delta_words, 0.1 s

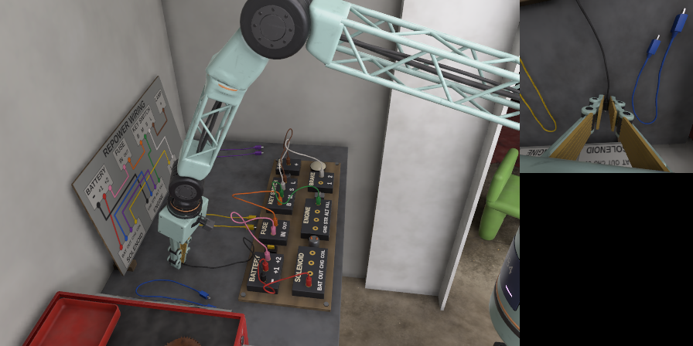R -297 1000 902, -25 96 12, -43 0 -90, 14. Base. Camera 1027, -3 61 79, 100 6 0

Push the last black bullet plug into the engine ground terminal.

R up 7 tipaway 0 close 14 B500500500
